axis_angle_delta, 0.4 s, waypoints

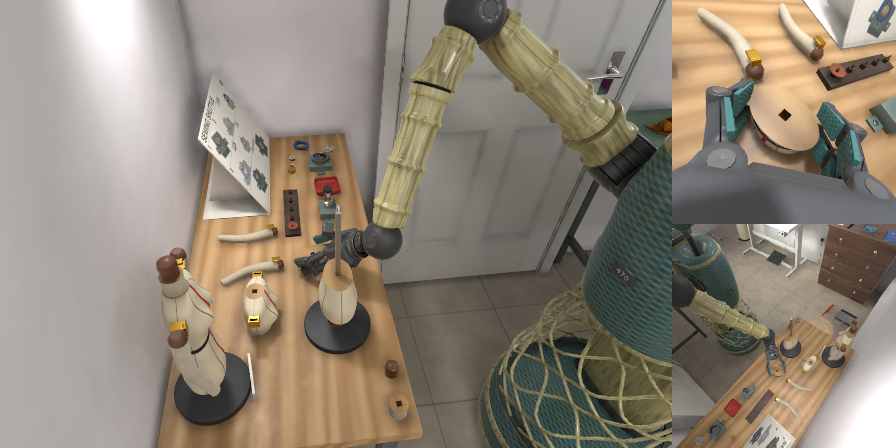R 804 -325 816, 56 -56 -61, -70 -71 0, 79. Base. Camera 953 426 1614, -20 -71 -67, -96 27 0

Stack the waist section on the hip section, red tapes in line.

position: -0.4 0.7 3.8; rotation: 0.62 0.77 0.19 4.1; gripper: 6.7
base: 0.0 0.0 0.0
